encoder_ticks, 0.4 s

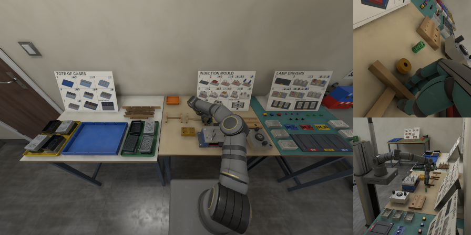R joints -157 -69 -127 67 -82 93 133, 570 -52 14, 0 0 -100, -14 -99 0, 14, tips 13 26 105, 20 52 106, 5 53 105. Torso joints 554. Base. Head 0 48. Camera 19 159 675, 67 0 -74, 0 -100 0
256,1260,608,2808,1110,3103,3564,14,13,26,105,20,52,106,5,53,105,554,0,0,2048,2048,2594

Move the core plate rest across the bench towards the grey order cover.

256,1260,609,2809,1110,3103,3564,0,12,27,105,20,48,105,5,45,105,554,0,0,2048,2049,2595
